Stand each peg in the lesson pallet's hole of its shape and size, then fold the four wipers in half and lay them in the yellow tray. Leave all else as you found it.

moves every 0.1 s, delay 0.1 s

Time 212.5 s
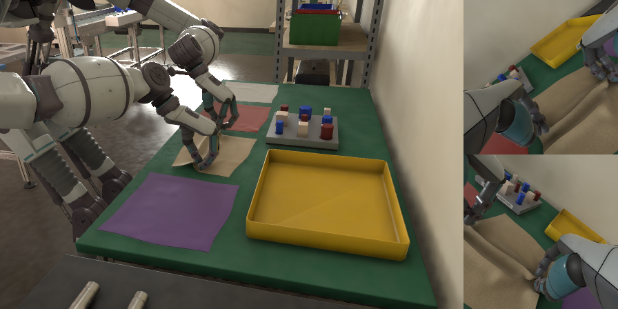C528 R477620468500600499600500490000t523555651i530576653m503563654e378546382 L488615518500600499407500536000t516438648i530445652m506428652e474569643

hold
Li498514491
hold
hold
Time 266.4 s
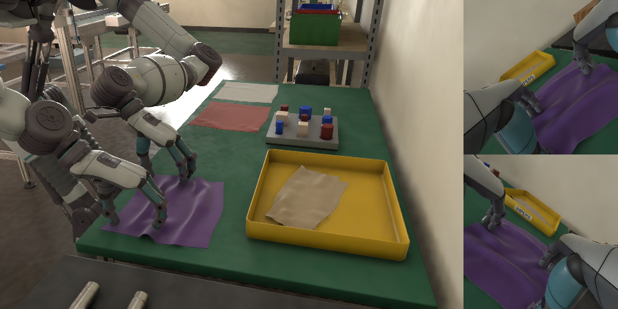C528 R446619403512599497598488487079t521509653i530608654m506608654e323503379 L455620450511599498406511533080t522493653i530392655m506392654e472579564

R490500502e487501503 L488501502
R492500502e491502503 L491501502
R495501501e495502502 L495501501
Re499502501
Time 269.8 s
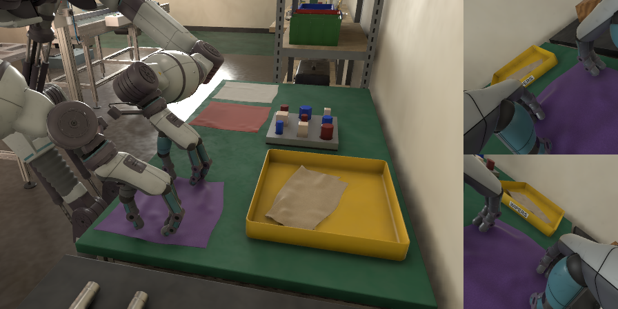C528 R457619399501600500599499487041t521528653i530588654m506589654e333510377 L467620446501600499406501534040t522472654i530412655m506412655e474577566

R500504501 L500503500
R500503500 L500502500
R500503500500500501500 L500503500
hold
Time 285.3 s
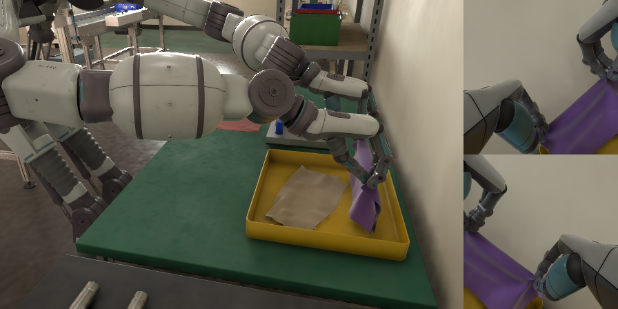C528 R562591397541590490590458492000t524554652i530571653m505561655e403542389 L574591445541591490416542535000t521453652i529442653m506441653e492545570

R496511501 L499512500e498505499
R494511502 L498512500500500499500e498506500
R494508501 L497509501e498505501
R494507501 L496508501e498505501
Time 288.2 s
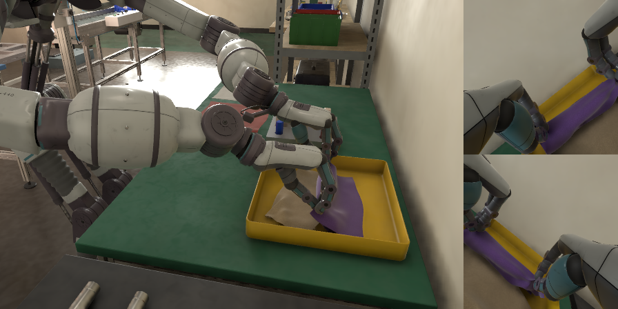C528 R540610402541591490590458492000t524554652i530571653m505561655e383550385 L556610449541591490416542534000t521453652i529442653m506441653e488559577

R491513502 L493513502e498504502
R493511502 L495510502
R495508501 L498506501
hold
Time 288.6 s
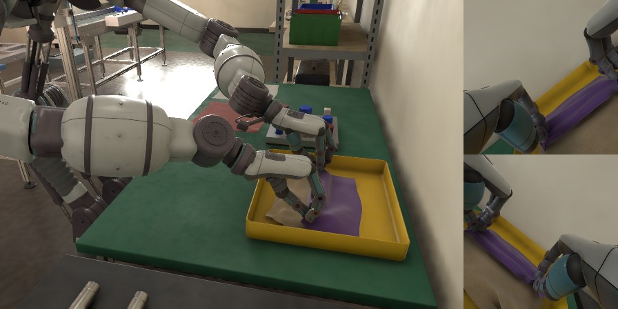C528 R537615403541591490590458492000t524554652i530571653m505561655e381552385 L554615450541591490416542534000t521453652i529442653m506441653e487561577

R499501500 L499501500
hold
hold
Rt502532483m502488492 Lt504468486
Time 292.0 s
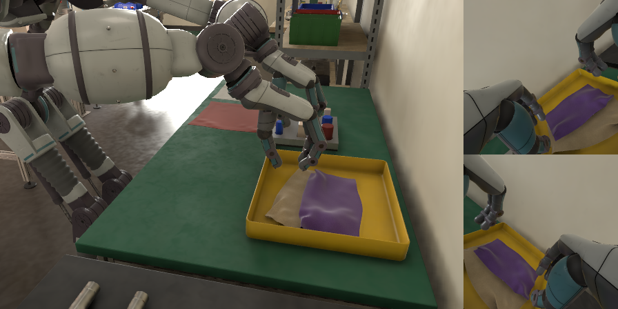C528 R526584406510600497599490491030t521533653i530583654m506583654e384530379 L537585454510599497407510537031t521468653i530417655m506417654e494544579

hold
hold
hold
R498500505t500498500i500502500m500502500 L498500506t500502500i500498500m500498500
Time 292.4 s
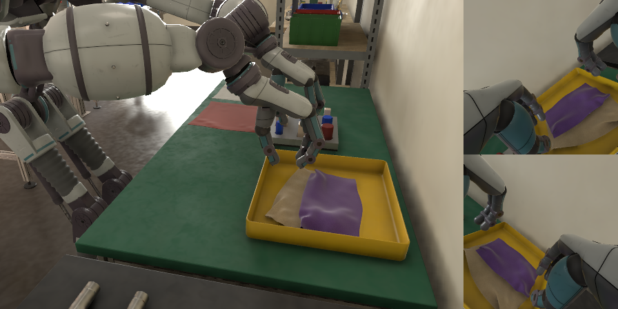C528 R525583406509600498599491491030t521533653i530583654m506583654e383529379 L536584454508600498407508537031t521468653i530417655m506417654e494544579

R495500511t500495500i500505500m500505500 L495500512t500505500i500495500m500495500
R492500519500500501500 L493500519
R490500525 L491500524t500503500
R488500531 L488500532e502503531
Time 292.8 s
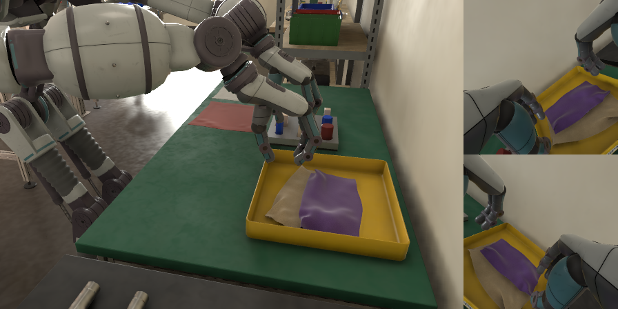C528 R523584411508600498599492490039t521528653i530588654m506588654e383530379 L534584460508600498407509536039t521472653i530412655m506412654e495546586

R485500536500501501500 L485501537e502502537
R483500542 L483500541501500501500
R482500545 L482501544501500502500
R481500545501500501500 L482500546
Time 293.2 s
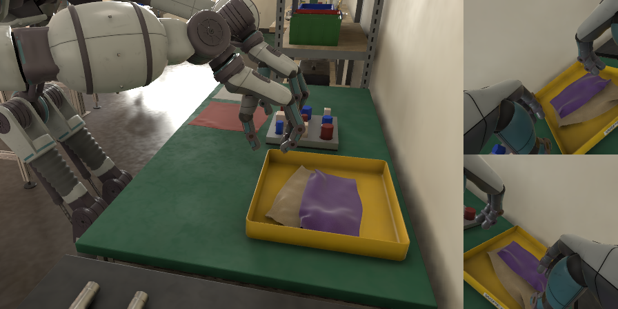C528 R517584427508600498599492489040t521528653i530588654m506588654e383531379 L528584475508600498407509537040t521472653i530412655m506412654e494548603

R481500545501501502500 L482501546e494501545
R482500545 L482501546501500502500e493499545
R483501546 L482502546e492499545
R484504546500500502500 L484504547501500502500e490500546
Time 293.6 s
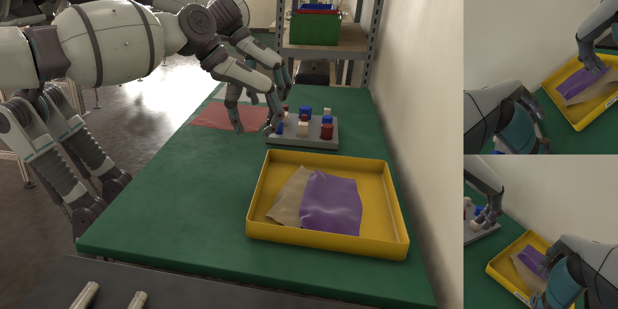C528 R509583446507600499599493488040t521528653i530588654m506588654e386534381 L520584494507600498407507537040t521472653i530412655m506412654e491548622

R486504547500501502500 L487504547e487499546
R489506547 L491506548501500502500e484498547
R491508548 L493509548e482498548
R493510548500500502500 L494510548e480497549
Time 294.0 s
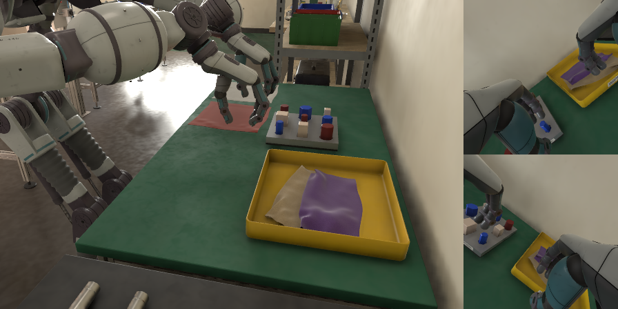C528 R503586465506600499599494487040t521528653i530588654m506588654e396539385 L515586514506600498407506537040t521472653i530412655m506412654e485548642

R493510548501501502500 L495510548500500502500e477496548
R494510547 L496510548e475493548
R493511547500501501500 L496511548
R493511547 L495511548501500501500
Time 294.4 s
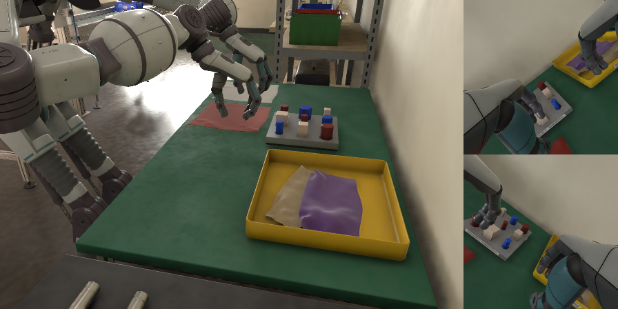C528 R501590485504600500599496486040t521528653i530588654m506588654e409548394 L512591534505600498407505537040t521472653i530412655m506412654e475546663

R494510547500500501500e534515527 L495510548
R494510547500500501500 L496510548500500501500
R494510548500501501500 L496511548
R493511548500501501500 L495511549500500502500e465480539
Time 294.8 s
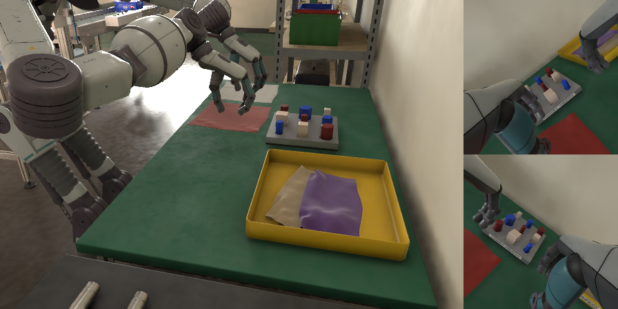C528 R498594505503600500599497485040t521528653i530588654m506588654e423555406 L510595554504600499407504537040t521472653i530412655m506412654e461541681

R493510547500501501500 L495510548e464477538
R494511547 L496510548e463477535
R493512546500500501500e531508536 L495513547500500501500
R494517541500500501500e531494530 L496517542
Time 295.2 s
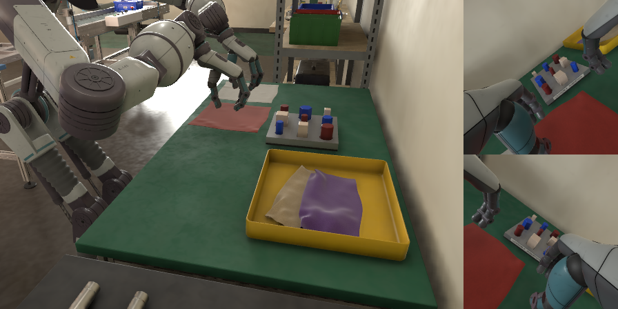C528 R495599525502600500599498484040t521528653i530588654m506588654e435561421 L508600574502600499407502537040t521472653i530412655m506412654e445532696

R496521533500501501500e528486523 L497522534500500501500
R497526521e515495516 L498526522
R498527510 L499527511
R499522502 L500521503
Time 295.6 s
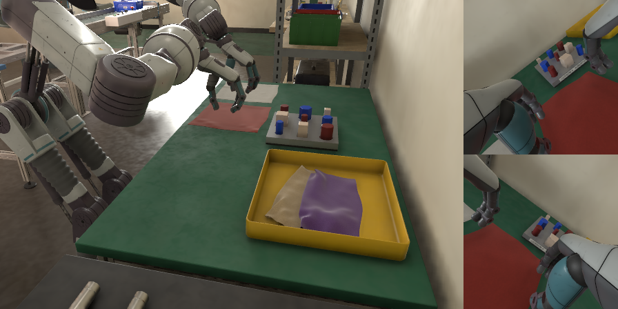C528 R493608537501600499599499483040t521528653i530588654m506588654e443559428 L507609587501600499407501537040t521472653i530412655m506412654e438529701

R500516500 L500516500
R500507500 L500508500
R500503500
R500500500
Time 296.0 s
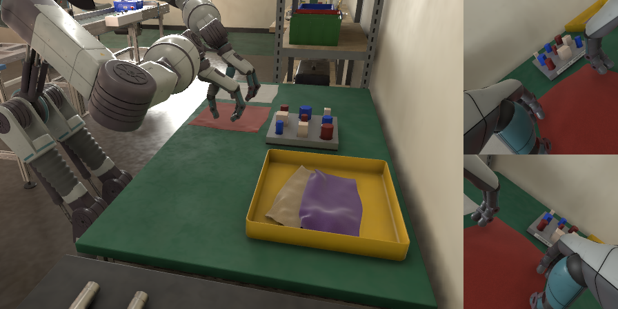C528 R493614537501600500599499483040t521528653i530588654m506588654e442561428 L507614587501600499407501537040t521472653i530412655m506412654e438531700

hold
hold
hold
R500504500 L500504500
R501507500 L500508500
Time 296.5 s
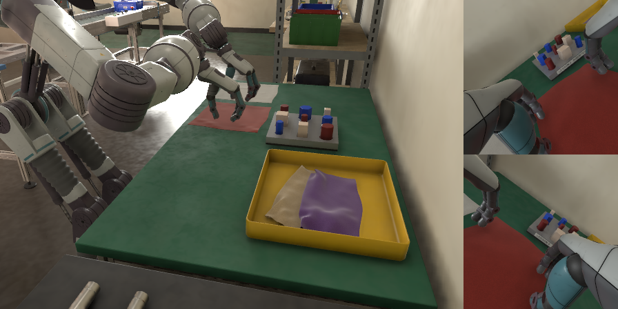C528 R493614537501600500599499483040t521528653i530588654m506588654e442561428 L507614587501600499407501537040t521472653i530412655m506412654e438531700

R501510500 L500510500
R501510501 L500510500
R500510501 L500510500
R500509500 L500509500
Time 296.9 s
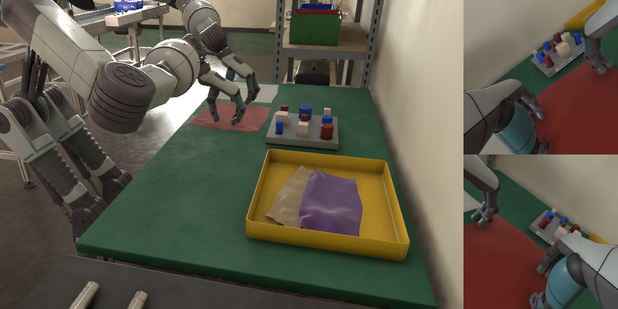C528 R494618538501600500599499483040t521528653i530588654m506588654e441563429 L507619587501600499407501537040t521472653i530412655m506412654e438533700

R500507500 L500507500
R500506500 L500506500
R500504500 L500504500
L500504500
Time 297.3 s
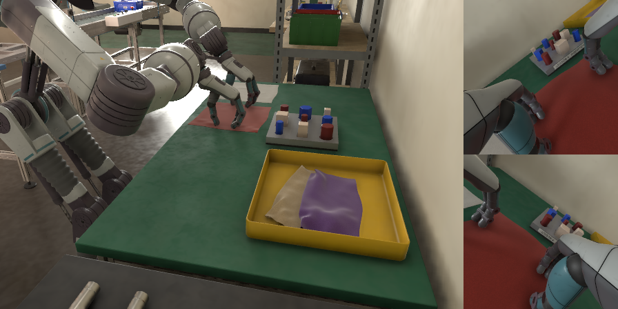C528 R494620538501600500599499483040t521528653i530588654m506588654e440564429 L507621587501600499407501537040t521472653i530412655m506412654e438534699

R500504500
hold
R500503500500500501500 L500504500500500500500
hold
Ri500500501 Lt501501501
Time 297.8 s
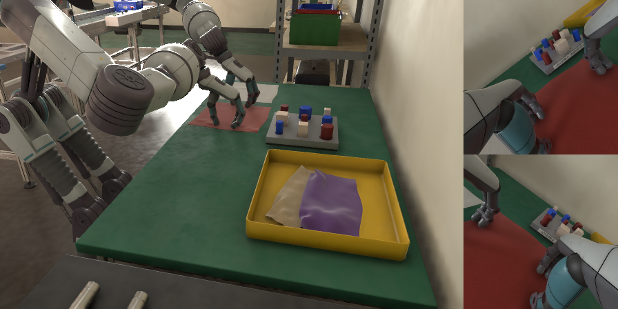C528 R494620538500600500599500483040t521528653i530588654m506588654e440564429 L507621587501600500407501537040t521472653i530412655m506412654e439534699

Rt500503500m500499500 Lt501499500i500501500m500502500
Rt500506500i500496500m500496500 Lt500495500i500505500m500505500
Ri500494500m500495500
Rt500505500 L501503500i500505500m500505500
Rt500504500i500499500m500495500 Lt501495500i500505500m500505500
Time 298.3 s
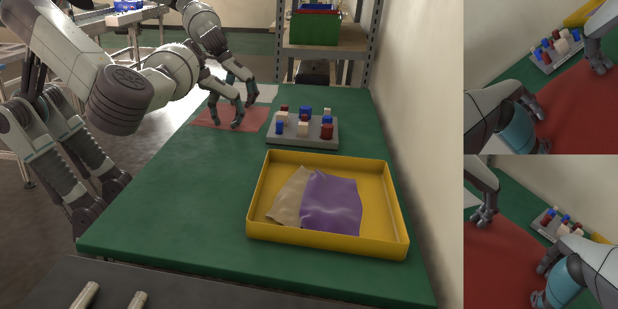C528 R494620538501600500599499483033t521533653i530587655m506585654e440564429 L507621587500600500407500537035t521471653i530415655m506416654e439534699

Rt500504500m500495500 Lt501495500i500505500m500505500
Rt500504500m500495500 Lt501499500i500505500m500505500
Rt500504500m500495500 Li500506500m500505500
Rt500504500m500495500 Li500506500m500505500
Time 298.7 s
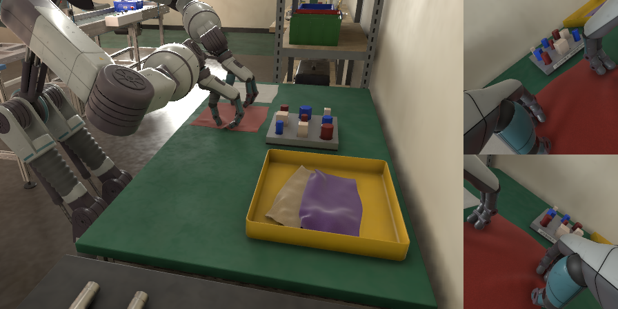C528 R494620538501600500599499483026t522537653i529587655m506580655e440564429 L507621587500600500407500537029t521471654i530421655m506421655e439534699

Rt500504500m500495500 Li500506500m500505500
Rt500504500m500499500 Li500507500m500506500
Rt500504500 L499504501i499503499m500506499
Rt500504500 Lm500506500
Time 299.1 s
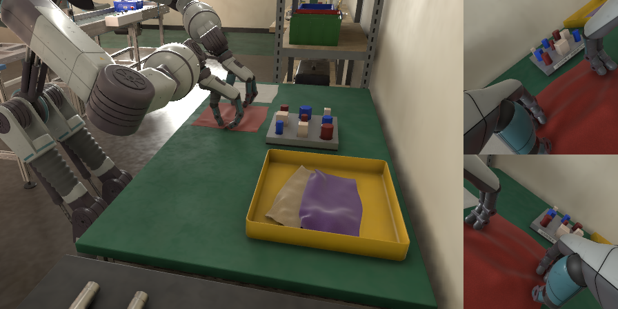C528 R494620538501600500599499483021t522541653i529586655m506579655e440564429 L507621587501600499407501537025t521471654i530424656m506428655e439534699

Rt500504500 Lm500505500
Rt500505500 Lm500505500
Rt499505500 Lm500506500
Rt499506500 Lm500506500
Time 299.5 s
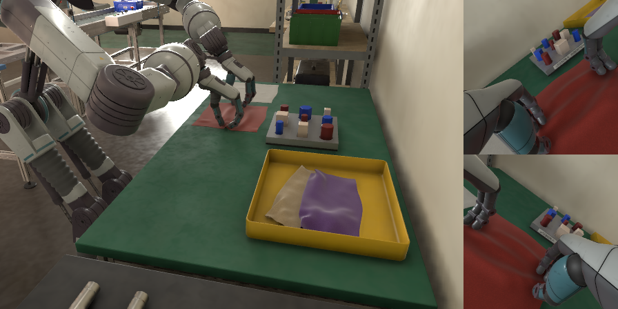C528 R494620538501600500599499483018t522545654i530587655m506580655e440564429 L507621587501600499407501537020t521470653i529425655m506434655e439534699

Rt500507499 Lt500497500m500501500
Rt500508499 Lt501482496i500510497m500505497
Rt500509499 Lt503468491i500519493m501510494
Rt501517495i500490498m500494498 Lt505458485i500524490m501513493
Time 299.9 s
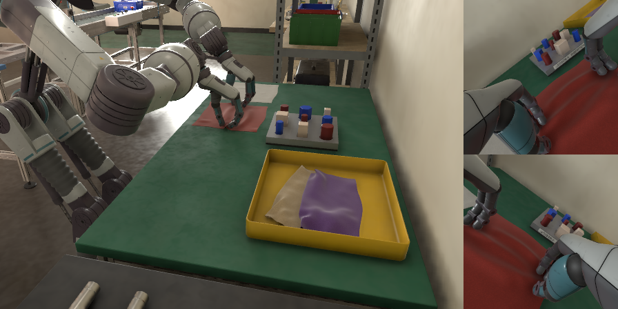C528 R494620538500600500599500483014t522549654i530587655m506580655e440564429 L507621587501600500407501537010t521464652i529429654m506437654e439534699

Rt503529487i500481495m501489496 Lt503471488i499518492m501510495
Rt505539480i500474492m501485494 Li499517493m501507497
Rt504529483i500480493 Li498518492m501505498
Rt503529484m500488495 Lt503481492i500519492
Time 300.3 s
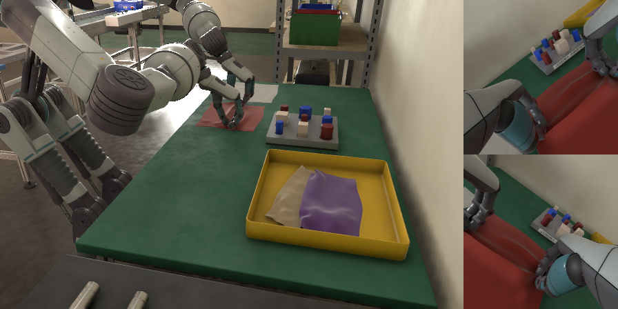C528 R494620538500600500599500483000t523560651i530579654m506577654e440564429 L507621587501600499407501537000t523445648i530436652m507446650e438534699

Lt503480491i499520491
hold
Lt503478490i502521490m499504498
hold
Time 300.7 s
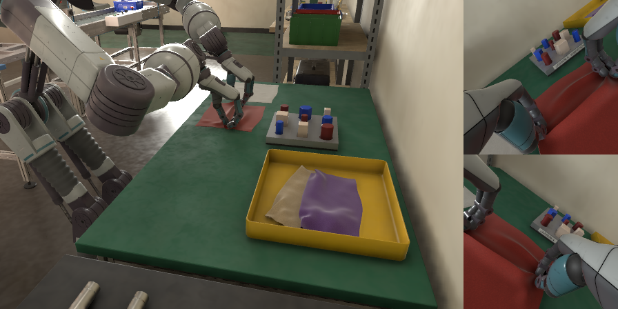C528 R494620538501600500599499483000t524560651i530579654m505575653e440564429 L507621587501600499407501537000t523447648i527435653m508447650e438534699

R499500499 L501502501
R499498499i499480493 L501500501t503477490i502522490
R500495500 L500496500
R501492500m501492497 L500493500
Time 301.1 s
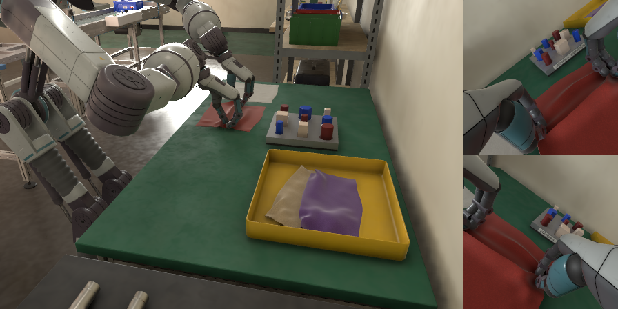C528 R493620538500600500599500483000t524561651i531579654m505571652e441563429 L507621587501600499407501537000t522446648i527434653m507448650e438533699

R500490500 L500491501i501524489
R500490500t504527485 L500490501t504477489
R500491500t504527485 L500490500
R500492500 L500491500
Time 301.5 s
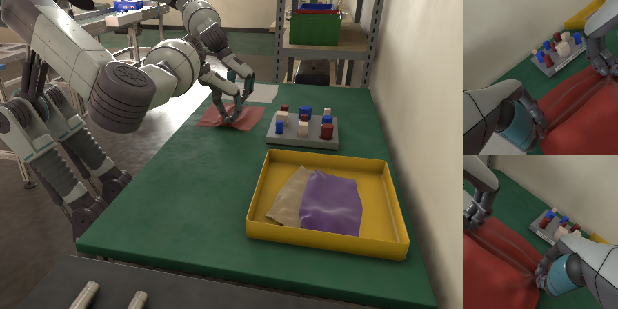C528 R494616538500600500599500483000t522562650i531579654m506567650e442561429 L507617587501600500407501537000t523445649i531435654m507448650e438532700

R500494500 L500494500i497523489m500500498
R500496500i499479492m500497499 L501496500
R500498500
hold
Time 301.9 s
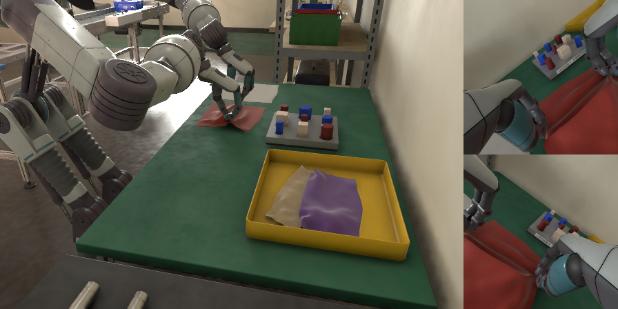C528 R494613538500600500599500483000t522563650i531580654m506567650e442561429 L507614587501600500407501537000t523445648i530434654m507446649e438531700

Rt504526486
hold
hold
hold
hold
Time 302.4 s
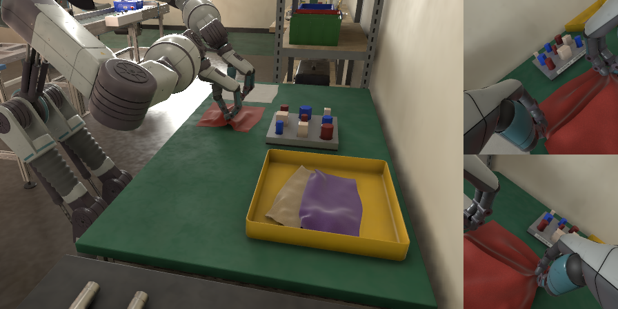C528 R494613538500600500599500483000t522565649i532580654m506566650e442561429 L507614587501600500407501537000t523445648i530434654m507446649e438531700

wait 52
L498500499t503480491i499523489m500500499
L496500498t501495498i499509495m499489502
L496500498t499518504i500487500m499472505
L496500498t499531505i501477500m499466505
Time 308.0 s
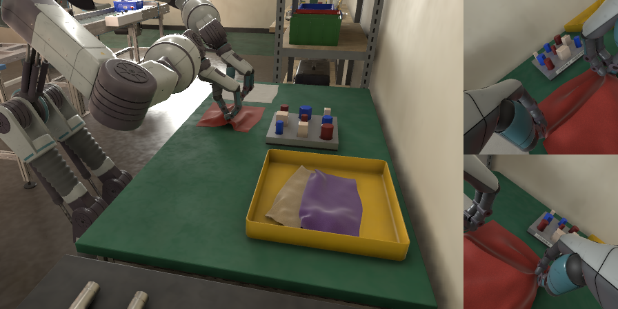C528 R494613538500600500599500483000t522565649i532580654m506566650e442561429 L506614587501600500407501537000t522446649i529432654m506438650e438531700

L496500498m499475504
L497501498i500485501m500486501
L498502499t500506500i500494500
L498504499
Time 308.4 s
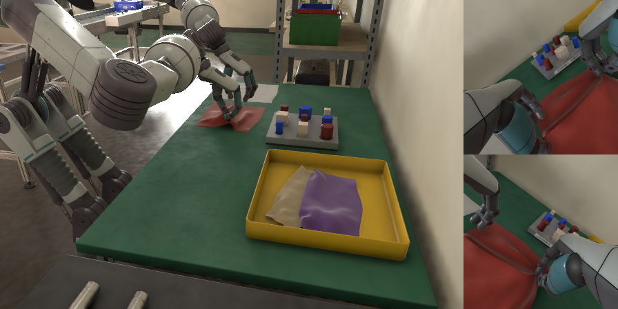C528 R494613537500600500599500483000t522565649i532580654m506566650e442561429 L505615586501600500407501537044t521475654i530410655m506410654e438532700

L499506500
L500508500
L500510500
L500510500
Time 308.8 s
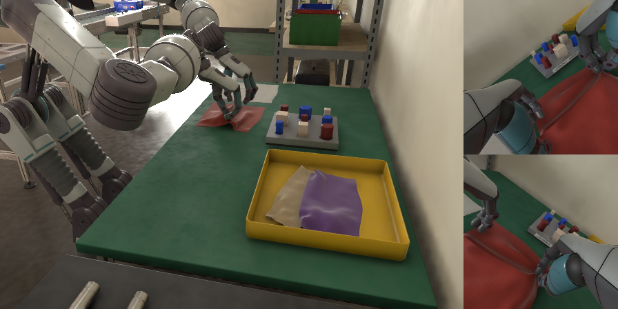C528 R494613538500600500599500483000t522565649i532580654m506566650e442561429 L504618586501600500407501537046t521475653i530409654m506409655e438533700

L500509500
L500507500500500499500
L500505500
L500504500
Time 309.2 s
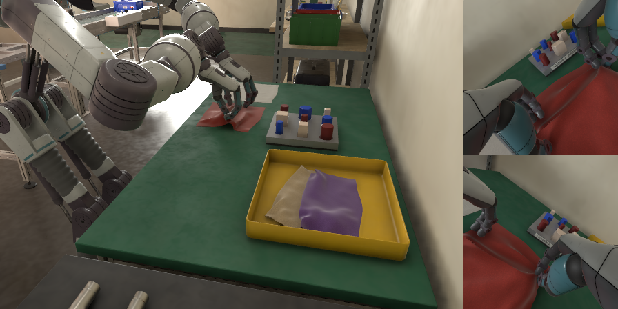C528 R494613538500600500599500483000t522565649i532580654m506566650e442561429 L504621586502600500407502537046t521475653i530409654m506409655e438535699

hold
L500503500
hold
hold
hold
hold
hold
hold
hold
hold
Lt501500500
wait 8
Lt501500501
hold
hold
hold
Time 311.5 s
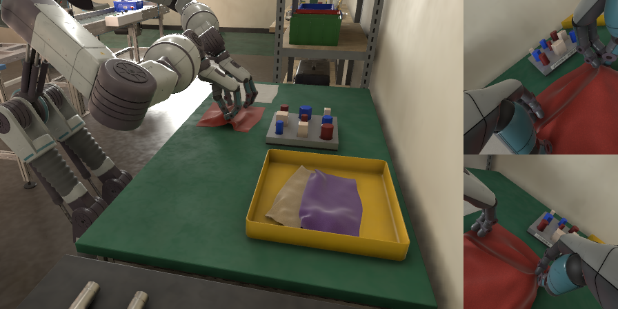C528 R493613537500600500599500483000t522565649i532580654m506566650e442561429 L504621586501600500407501537046t521475653i530409654m506409654e438535699

hold
hold
Lt501500500
hold
hold
hold
Lt501500499
hold
hold
Lt501500500
hold
Lm500499500
hold
Lt501500501
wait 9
Lt501497500i500502500m500502500
Lt500495500i500506500m500506500
Li500509500m500509500
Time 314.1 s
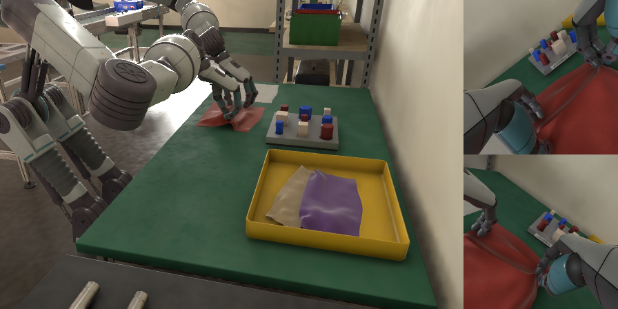C528 R493613537500600500599500483000t522566649i532580654m506566650e442561429 L504621586501600500407501537045t521475653i530410654m506409654e438535699

Lt500494500i500505500m500505500
Lt500494500i500505500m500505500
Lt500494500
Lt501488498i500506499m500503499
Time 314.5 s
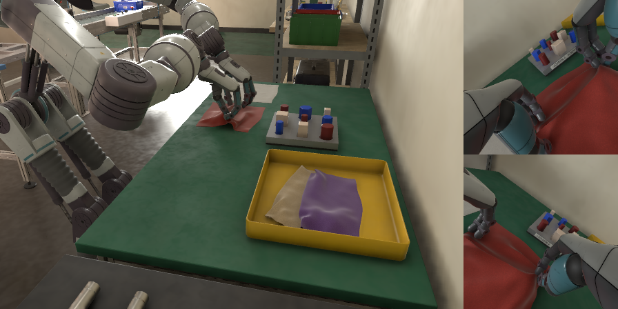C528 R493613538500600500599500483000t522566649i532580654m506566650e442561429 L504621586501600500407501537036t521474654i530417655m506417654e438535699

Lt503473493i500515496m500508497
Lt504464489i500520493m500511496
Lt502476493i500514496m500508498
Lt500494498i500504499m500504500
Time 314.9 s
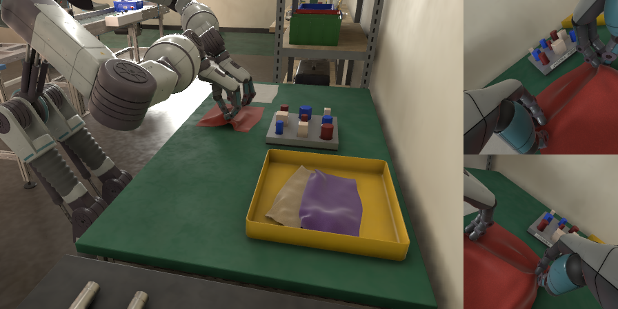C528 R494613538500600500599500483000t522566649i532580654m506566650e442561429 L504622586501600500407501537000t523450648i530431651m506426651e438535699

Lt500501501i500501500m500500501
Lt499505502i500500501m500499502
L500501500t499507503i500499502
hold
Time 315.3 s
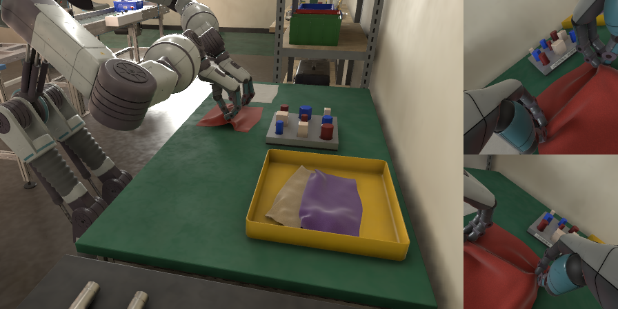C528 R494613537500600500599500483000t522566649i532580654m506566650e442561429 L504621586502600500407502537003t522452650i530431652m506427653e438535699

Lt500505502m500500501
Li500498501
Lt500503502
Lt500504502
hold
Lt500503501m500501501
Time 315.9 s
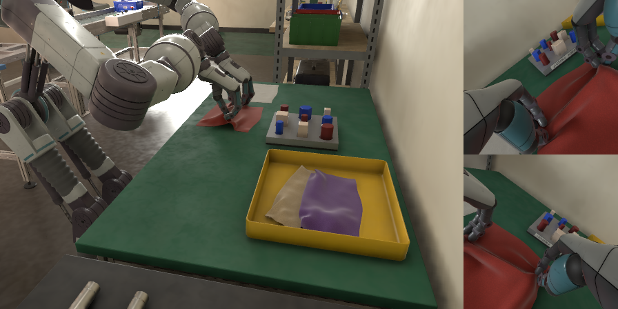C528 R494613537500600500599500483000t522566649i532580654m506566650e442561429 L504621586502600500407502537007t522456652i530429654m506428654e438535699

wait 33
Li500501501
Lt501493498i500507499m500504499
Lt502480493i499515495m500508497
Lt504467486i499523489m501513494
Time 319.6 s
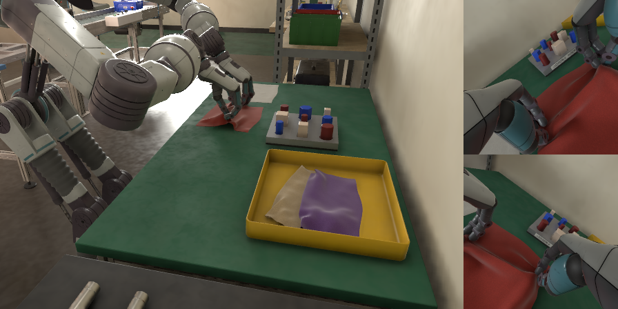C528 R494613537500600500599500483000t521566649i532580654m506566650e442561429 L504621586502600500407502537003t522454652i530432654m506430654e438535699

Lt504469486i499522490m501511495
Li500522490
Lt504471486m500508496
L500503500t504470486i498523489m500509496
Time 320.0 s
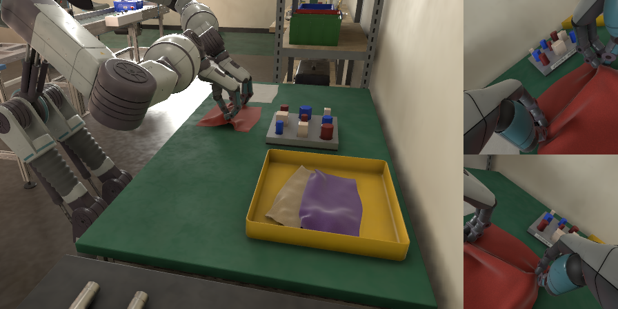C528 R493613538500600500599500483000t521566649i532580654m506566650e442561429 L504621586502600499407502537000t522449651i529433654m507436652e438535699

Lt504470486
hold
Lt504470486m501509496
Li496522490
hold
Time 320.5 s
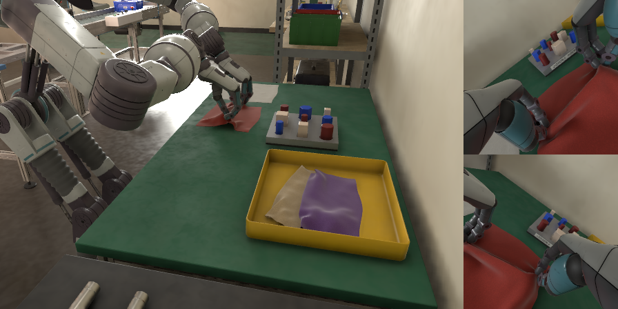C528 R493613538500600500599500483000t521566649i532580654m506566650e442561429 L504621586502600499407502537000t522449651i533435653m507436653e438535699

Lt504469485m500510495
Li498523489
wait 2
Lm500510495
hold
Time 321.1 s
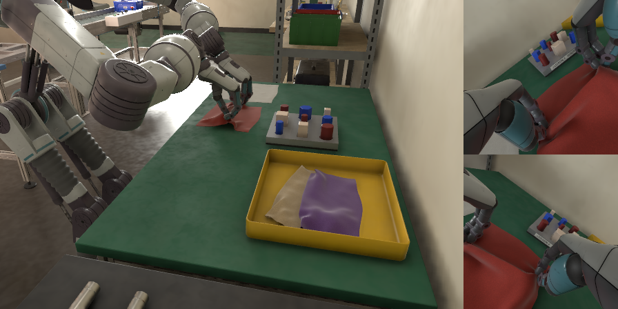C528 R493613537500600500599500483000t521566649i532580654m506566650e442561429 L504621585502600499407502537000t521449651i530436654m506437653e438535699

Lt505468485
Li499524488
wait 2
L501502502
L501499502e502495500
L502496502
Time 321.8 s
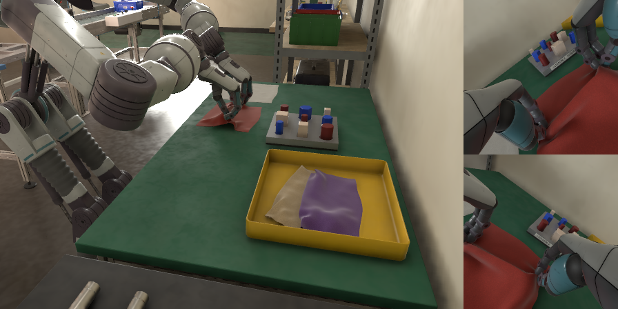C528 R493613537500600500599500483000t521566649i532580654m506566650e442561429 L504621585502600499407502537000t520449651i529435654m505437653e438534699

L502493501m501510495
L501491501
L501490500
L501490500t506468484i499525488
